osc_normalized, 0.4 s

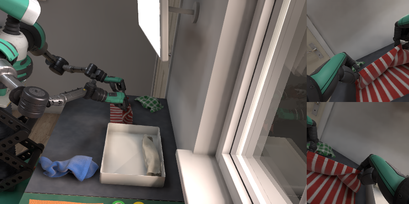R 629 -60 90, 49 21 -85, 85 8 51, 0, tips 6 48 119, 18 47 123, 6 45 63, -10 43 56, -22 42 51. L 608 103 84, 49 -21 -84, -87 -7 -49, 0, tips 7 -43 121, 18 -46 122, 7 -45 63, -10 -43 56, -22 -42 51. Base. Camera 620 -1410 808, 10 89 -44, 99 -4 13

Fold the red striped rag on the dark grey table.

[0.273, 0.030, 0.073, 0.000, 0.000, 0.000, 1.00, 0.000, 0.000, 0.000, 0.000, 0.000, 0.000, 0.000, 0.000, 0.000, 0.000, 0.000, 0.000, 0.000, 0.000, 0.000, 0.265, 0.029, 0.081, 0.000, 0.000, 0.000, 1.00, 0.000, 0.000, 0.000, 0.000, 0.000, 0.000, 0.000, 0.000, 0.000, 0.000, 0.000, 0.000, 0.000, 0.000, 0.000, 0.000, 0.000, 0.000]
